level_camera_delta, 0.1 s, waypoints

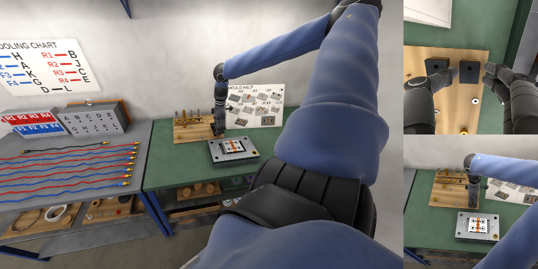R 106 552 709, 0 100 -2, 18 -2 -98, 48, tips 0 -36 177, 15 35 178, -15 35 178. Base. Head -44 40. Camera 610, 0 65 76, 100 0 0

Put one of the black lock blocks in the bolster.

R500512500499500500501t500500500i500500499m500500500 B500500500 E504501
